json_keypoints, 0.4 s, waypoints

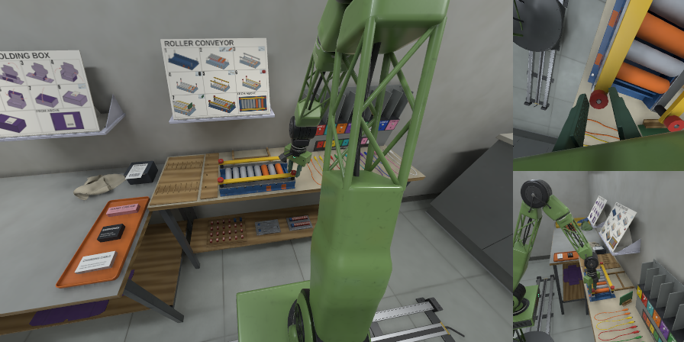R 592 -82 75, 0 0 -100, 82 58 0, 34. Base. Camera 23 182 627, 74 -11 -66, -15 -99 0
{"arm": {"points": [592.2, -81.4, 195.5, 570.2, -97.3, 75.5, 614.4, -66.0, 75.4]}, "base": [0.0, 0.0, 0.000]}

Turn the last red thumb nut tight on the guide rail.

{"arm": {"points": [591.6, -81.5, 195.4, 584.0, -107.3, 75.4, 600.0, -56.2, 75.4]}, "base": [0.0, 0.2, 0.000]}
